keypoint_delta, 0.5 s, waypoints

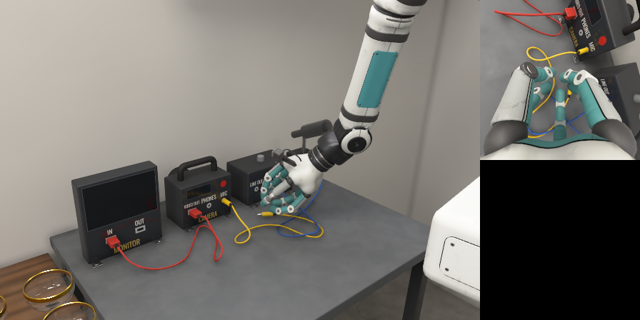R 75 487 934, -67 72 17, 45 21 87, 30, tips 0 -24 146, 12 -4 146, 13 18 147, -13 19 146, -21 -7 146. Base. Camera 573, 0 38 92, 100 -1 0

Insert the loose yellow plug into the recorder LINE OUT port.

R526511592511506452493507469t500500500i500500500m500500500r500500500l500500500 B500500500
